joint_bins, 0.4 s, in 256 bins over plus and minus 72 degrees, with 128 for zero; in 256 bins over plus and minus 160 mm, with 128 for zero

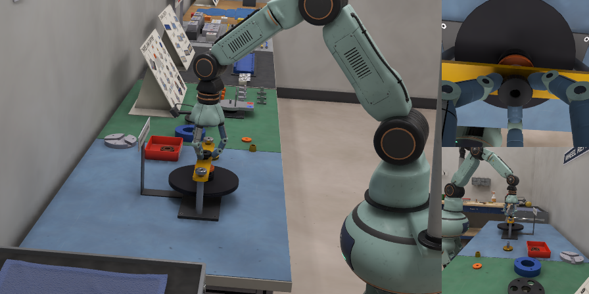R joints 19 26 99 2 49 94, 473 -164 998, 1 -1 -100, -41 -91 0, 32, tips 0 -24 145, 21 12 146, -21 11 146. Torso joints 301. Base. Camera 350 1487 1648, 5 -93 -36, -100 -7 6

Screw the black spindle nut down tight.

128 128 128 129 128 210 30 128 128 128 128 128 128 128 128 128 128 128 128 128
